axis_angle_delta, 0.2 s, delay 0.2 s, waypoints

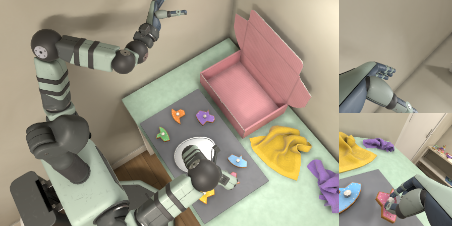R 502 -192 82, 32 13 -94, 35 -94 -1, 4, tips 12 27 104, 13 50 105, 6 36 59, -8 34 53. L 565 246 646, 97 -19 15, -18 -98 -6, 81, tips 13 10 103, 18 -89 104, 3 -89 105, -11 -90 102. Camera 205 -410 1473, 16 39 -91, 85 -52 -8

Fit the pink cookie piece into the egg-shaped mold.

right position: 0.0 1.0 0.6; rotation: -0.01 -0.05 1.00 9.5; gripper: 0.0; thumb: 0.0 0.3 -0.1; index: 0.0 -0.3 -0.1; middle: 0.0 0.0 0.0; ring: 0.0 0.0 0.1
left position: 0.0 0.0 0.0
